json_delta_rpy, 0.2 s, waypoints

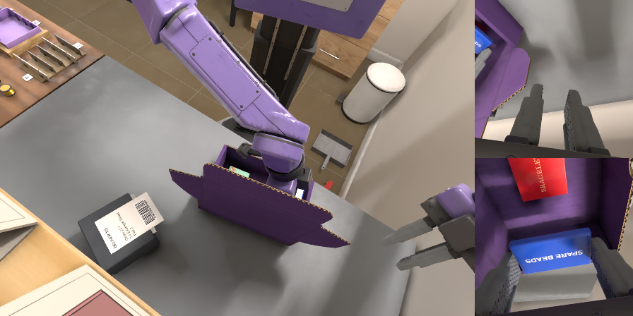R 531 77 101, 5 37 -93, -99 14 0, 79. L 630 221 241, 30 -35 -89, 79 61 3, 26. Base. Camera 748 -55 618, -47 -1 -88, -23 97 12

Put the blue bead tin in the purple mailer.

{"right": {"position": {"x": 0.6, "y": 0.0, "z": -56.0}, "rotation": {"roll": 0.1, "pitch": -0.1, "yaw": 0.0}, "grip": 0.73}, "left": {"position": {"x": 0.3, "y": -0.3, "z": -0.3}}}
